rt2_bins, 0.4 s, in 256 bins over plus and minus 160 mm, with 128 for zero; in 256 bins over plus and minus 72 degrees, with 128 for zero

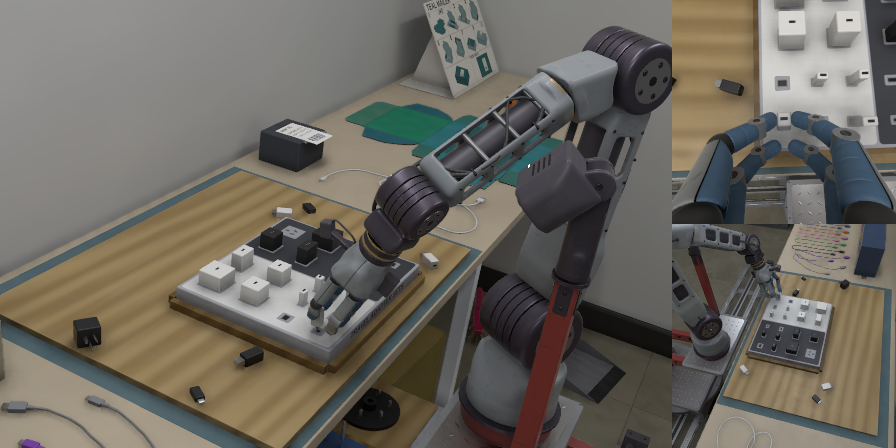R 576 223 83, 42 -2 -91, -1 -100 2, 13, tips 18 -14 146, 18 15 147, -18 12 146, -18 -11 146. Base. Camera 109 1214 789, 39 -81 -45, -87 -48 11

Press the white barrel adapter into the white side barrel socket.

0 125 128 124 128 128 128 255 128 128 128 128 126 127 128 127 128 128 129 127 128 128 128
